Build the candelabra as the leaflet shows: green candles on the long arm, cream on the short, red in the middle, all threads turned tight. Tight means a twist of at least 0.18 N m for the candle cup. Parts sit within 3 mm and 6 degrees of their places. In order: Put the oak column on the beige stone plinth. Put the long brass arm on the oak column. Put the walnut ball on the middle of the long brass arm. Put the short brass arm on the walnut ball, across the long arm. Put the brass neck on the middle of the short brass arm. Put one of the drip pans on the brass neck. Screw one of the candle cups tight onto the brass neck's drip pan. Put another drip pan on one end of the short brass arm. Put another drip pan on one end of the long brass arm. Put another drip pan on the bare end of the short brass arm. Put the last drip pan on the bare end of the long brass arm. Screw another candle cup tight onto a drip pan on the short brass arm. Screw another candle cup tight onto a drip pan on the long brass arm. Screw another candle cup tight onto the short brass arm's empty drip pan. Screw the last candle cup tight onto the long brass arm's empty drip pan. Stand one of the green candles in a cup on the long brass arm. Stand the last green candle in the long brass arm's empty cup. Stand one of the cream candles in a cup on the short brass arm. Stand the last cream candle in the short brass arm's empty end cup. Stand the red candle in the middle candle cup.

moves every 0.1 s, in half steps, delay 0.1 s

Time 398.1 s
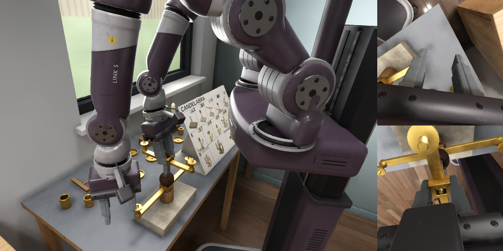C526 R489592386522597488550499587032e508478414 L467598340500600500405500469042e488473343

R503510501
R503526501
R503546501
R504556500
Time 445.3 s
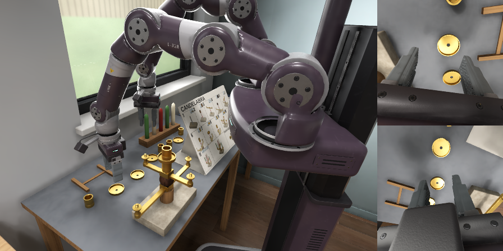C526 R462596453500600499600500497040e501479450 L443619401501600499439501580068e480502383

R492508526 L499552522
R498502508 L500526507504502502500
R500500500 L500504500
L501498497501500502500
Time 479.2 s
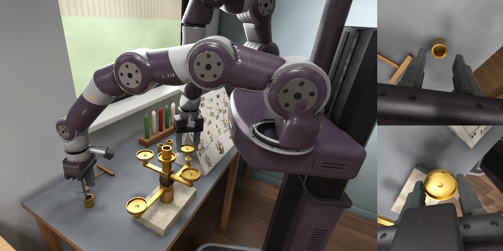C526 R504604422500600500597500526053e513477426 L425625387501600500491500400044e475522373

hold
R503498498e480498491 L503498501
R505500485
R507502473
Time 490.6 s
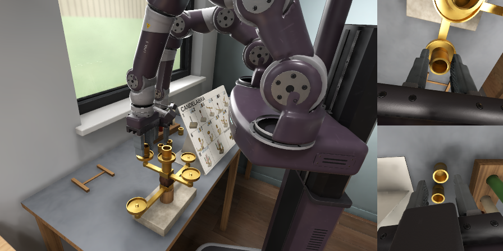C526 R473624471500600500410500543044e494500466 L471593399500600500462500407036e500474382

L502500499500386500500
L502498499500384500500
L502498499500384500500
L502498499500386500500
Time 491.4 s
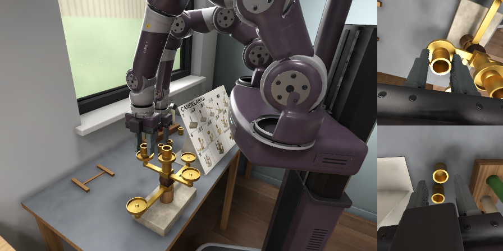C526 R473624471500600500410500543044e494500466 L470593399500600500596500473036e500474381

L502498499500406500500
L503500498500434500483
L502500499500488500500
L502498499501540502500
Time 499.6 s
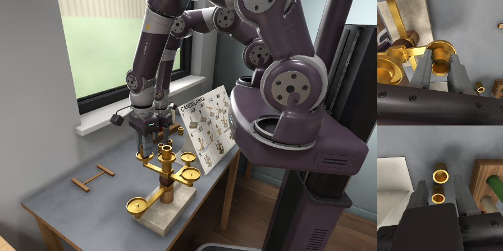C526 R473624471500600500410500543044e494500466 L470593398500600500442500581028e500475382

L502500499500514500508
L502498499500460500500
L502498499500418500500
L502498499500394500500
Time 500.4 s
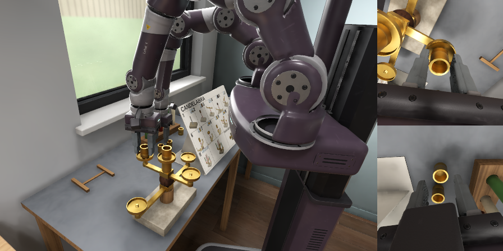C526 R473624471500600500410500543044e494500466 L470593399501600500400501509036e500475382

L502500499500382500500
L502498499500382500500
L502498499500380500500
L502498499500380500500
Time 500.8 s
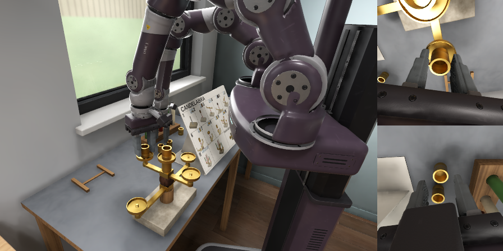C526 R473624471500600500410500543044e494500466 L471593399500600500429500430036e500475382

L502498499500382500500
L502498499500382500500
L501498497501382502500
L501498497501382502500
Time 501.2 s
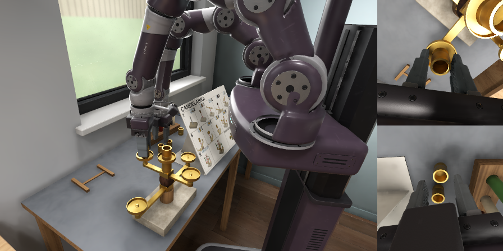C526 R473624471500600500410500543044e494500466 L470593399501600500508500400036e500475382

L503498498500382500500
L503500498500380500500
L502500499500380500500
L502498499501382502500
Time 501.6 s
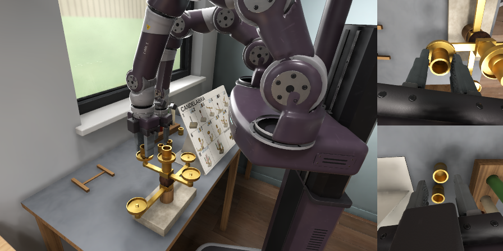C526 R473624471500600500410500543044e494500466 L471593398500600500581500442036e500475382

L502498499501382502500
L502498499500386500500
L502498499502404499500
L502498499500428500500
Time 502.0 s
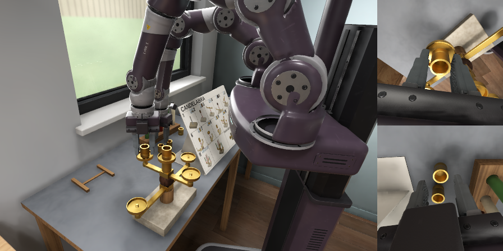C526 R473624471500600500410500543044e494500466 L470593399500600500598500521036e500475382

L502498499500458500500
L502498499
hold
hold
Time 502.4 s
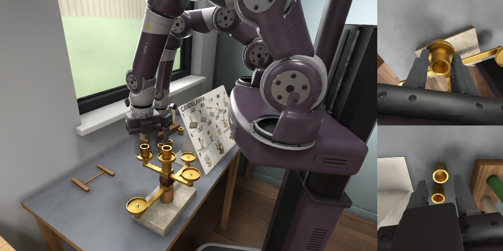C526 R473624471500600500410500543044e494500466 L470593399501600500589499546036e500475381

hold
hold
L502500496
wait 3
L502498499501526502483
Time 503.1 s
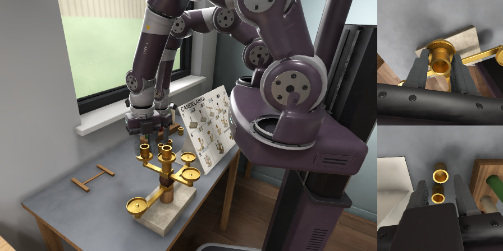C526 R473624471500600500410500543044e494500466 L471593398501600500589499545036e500475381

L502498499501556502500
Re502502499 L502498499500586500500e493498504
L502498499500608500500
L502498499500618500500
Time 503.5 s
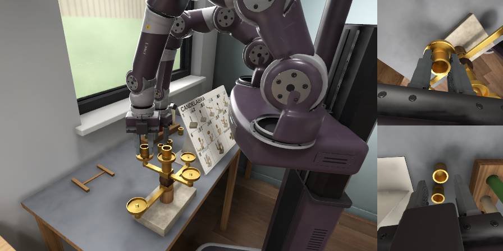C526 R473624471500600500410500543044e494500466 L471593398500600500600500501028e500475381

L502498499500618500500
L502498499500618500500
L502498499500618500500
L502498499501618502500
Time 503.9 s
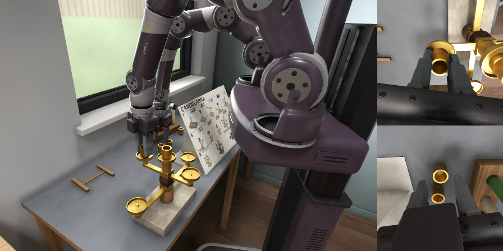C526 R473624471500600500410500543044e494500466 L471593398501600500565500424028e499474382

L502498499501620502500
L502498499501620502500
L501498497501618502500
L501498497501618502500
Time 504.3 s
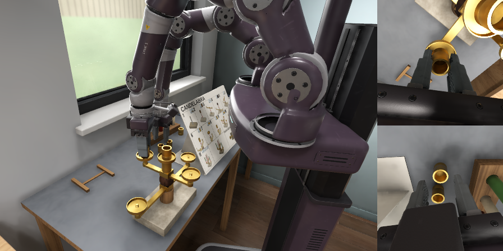C526 R473624471500600500410500543044e494500466 L471593398501600500484500401028e499475382

L502498496501618502500
L502498496501618502500
L502498496500618500500
L502498496500620500500
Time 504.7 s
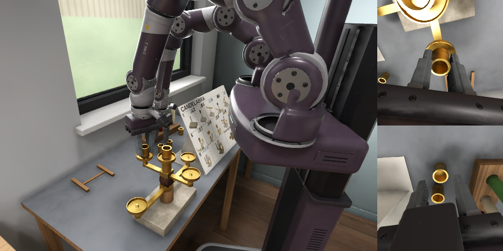C526 R473624471500600500410500543044e494500466 L471593398500600500415500448028e500475382

L501498497500620500500
L501498497500618500500
L501498497500618500500
L501498497500618500500
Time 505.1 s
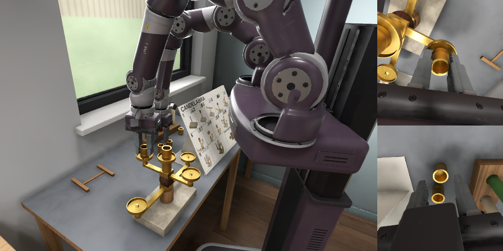C526 R473624471500600500410500543044e494500466 L471593398500600500405500532028e500475382

L501498497500616500500
L501498497500598500500
L501498497500574500500
L502498499500540500500
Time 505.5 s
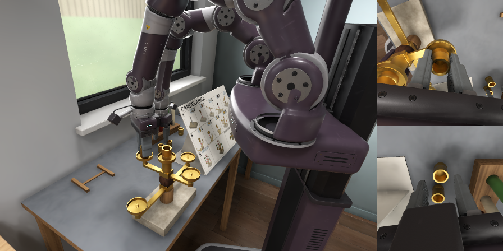C526 R473624471500600500410500543044e494500466 L471594398500600500453500589028e500475382

L502498499500514500500
hold
hold
L502498499500518500500
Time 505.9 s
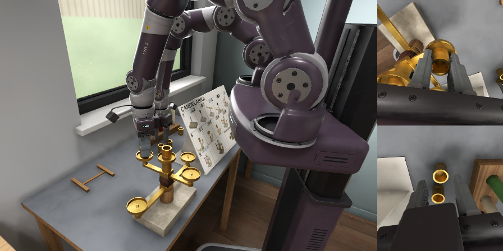C526 R473624471500600500410500543044e494500466 L471594398500600500464500593028e500475382

L502498499500538500500
L502498499500548500500
L502498499500544500500
L502498499500528500500
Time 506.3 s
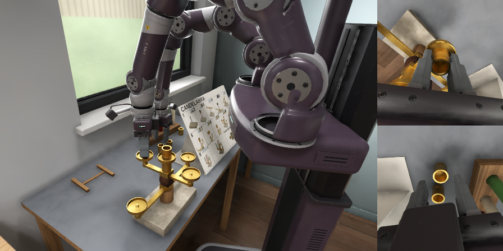C526 R473624471500600500410500543044e494500466 L471594398500600500489500599028e500475382

hold
hold
L502498499500522500500
L502498499500540500500
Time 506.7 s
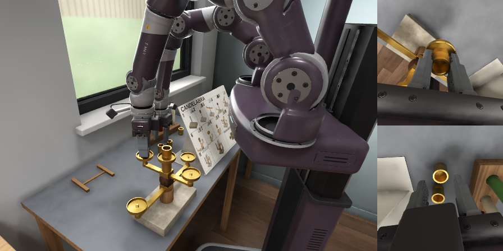C526 R473624471500600500410500543044e494500466 L471594398501600500499500600028e500475382

L501498497501548502500
L501498497501546502500
L501498497500532500500
hold
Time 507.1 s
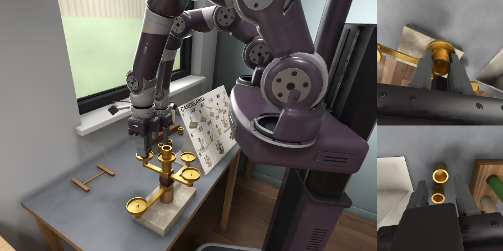C526 R473624471500600500410500543044e494500466 L471594398500600500529500596028e500475382

hold
L502498496500504500512
hold
hold
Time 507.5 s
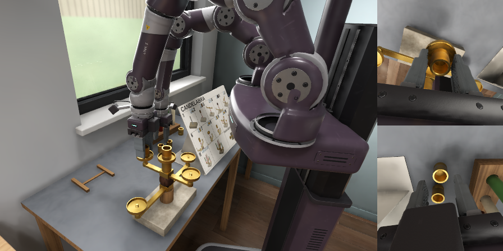C526 R473624471500600500410500543044e494500466 L471593398500600500532500595040e500475382

hold
R502500499 L502494499
R502516499 L503472498
R502532499 L505446490500494500500
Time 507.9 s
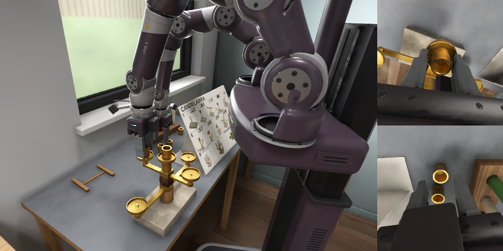C526 R473625471500600500410500543044e494500466 L471593398501600500532500595040e500474381

R502542499 L512434465500480500500
R502544499 L517432439500468500500
R502536499 L523434421500460500500
R502524499 L524436416500456500500
